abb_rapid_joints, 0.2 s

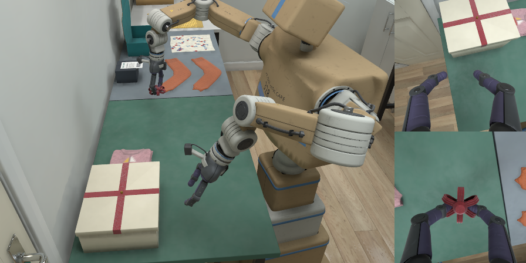R joints 119 51 -123 86 -78 14 -117, 435 -444 945, 7 -3 -100, -52 -86 -1, 29, tips 0 -24 145, 0 22 146. L joints 130 44 -120 125 -58 -5 -121, 444 238 1010, 48 -16 -86, -35 -94 -2, 52, tips 0 34 146, 0 -34 146. Torso joints 477. Base. Camera 573 863 1694, -19 -78 -60, -97 24 -1
T_ROB_R: MoveAbsJ [119.0,50.6,-122.6,85.6,-77.7,13.9,-116.6], vmax, fine, tool0;
T_ROB_R: g_MoveTo 29.0;
T_ROB_R: Set_thumb [0.0,-23.6,145.2];
T_ROB_R: Set_index [0.0,22.0,145.9];
T_ROB_L: MoveAbsJ [130.3,43.8,-119.9,125.1,-57.7,-5.2,-121.1], vmax, fine, tool0;
T_ROB_L: g_MoveTo 51.9;
T_ROB_L: Set_thumb [0.0,34.5,146.0];
T_ROB_L: Set_index [0.0,-34.0,146.5];
Set_torso [476.8];
Set_base [0.0,0.0,0.0];

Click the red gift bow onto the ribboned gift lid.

T_ROB_R: MoveAbsJ [117.7,42.6,-124.3,70.0,-78.6,20.0,-123.9], vmax, fine, tool0;
T_ROB_R: g_MoveTo 14.0;
T_ROB_R: Set_thumb [0.0,-7.0,139.3];
T_ROB_R: Set_index [0.0,-2.3,136.6];
T_ROB_L: g_MoveTo 52.2;
T_ROB_L: Set_thumb [0.0,34.7,146.1];
T_ROB_L: Set_index [0.0,-34.3,146.8];
Set_base [0.0,-0.1,0.0];
